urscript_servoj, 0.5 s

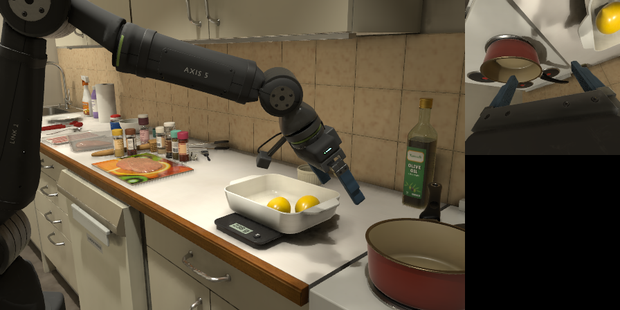R joints -9 25 82 11 40 -18, 654 129 169, 52 20 -83, -36 93 0, 110. Camera 521 -623 430, -9 96 -26, 100 9 -2
servoj([-0.1592, 0.4415, 1.4325, 0.1868, 0.6962, -0.3209])
rq_move(0)

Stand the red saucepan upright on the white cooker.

halt
